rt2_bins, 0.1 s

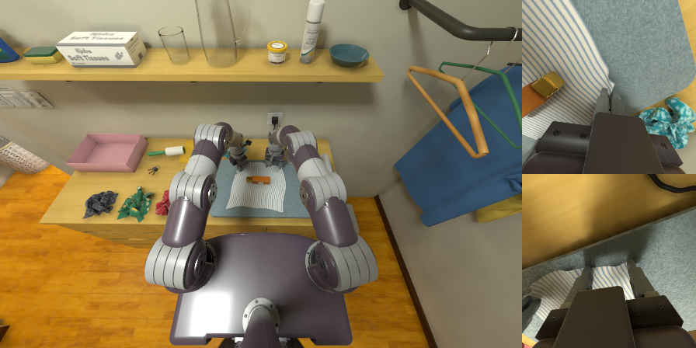R 579 -70 925, 1 0 -100, -17 -99 0, 64. L 560 115 925, 0 0 -100, 74 68 0, 7. Base. Head 0 57. Camera 11 0 1723, 54 0 -84, 0 -100 0

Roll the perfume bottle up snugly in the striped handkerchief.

0 128 128 128 128 128 128 82 128 128 128 128 128 128 233 128 128 128 128 128
